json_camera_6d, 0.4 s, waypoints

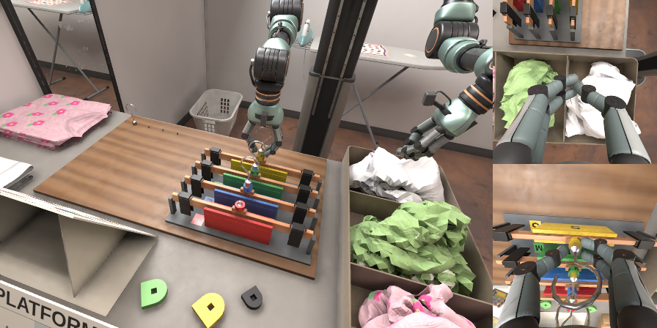R 42 -42 725, -6 76 64, 98 16 -10, 19, tips 0 -19 145, 12 17 146, -12 17 146. L 384 -31 619, -46 60 66, 29 -60 75, 0, tips 0 6 144, 12 -3 146, -12 -3 146. Base. Camera 1397, 6 -76 -64
{"right": {"position": [0.042, -0.042, 0.725], "rotation": [0.178, -0.625, 0.760, 0.982, 0.158, -0.099], "gripper": 0.019, "thumb": [0.000, -0.019, 0.145], "index": [0.012, 0.017, 0.146], "middle": [-0.012, 0.017, 0.146]}, "left": {"position": [0.384, -0.031, 0.619], "rotation": [-0.840, -0.533, -0.105, 0.288, -0.599, 0.747], "gripper": 0.000, "thumb": [0.000, 0.006, 0.144], "index": [0.012, -0.003, 0.146], "middle": [-0.012, -0.003, 0.146]}, "base": [0.000, 0.000, 0.000]}

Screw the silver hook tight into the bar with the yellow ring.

{"right": {"position": [0.042, -0.041, 0.723], "rotation": [-0.666, -0.508, 0.546, 0.743, -0.395, 0.540], "gripper": 0.011, "thumb": [0.000, -0.015, 0.145], "index": [0.012, 0.013, 0.146], "middle": [-0.012, 0.013, 0.146]}, "left": {"position": [0.384, -0.031, 0.619], "rotation": [-0.840, -0.533, -0.105, 0.288, -0.600, 0.747], "gripper": 0.000, "thumb": [0.000, 0.005, 0.144], "index": [0.012, -0.002, 0.146], "middle": [-0.012, -0.002, 0.146]}, "base": [0.000, 0.000, 0.000]}
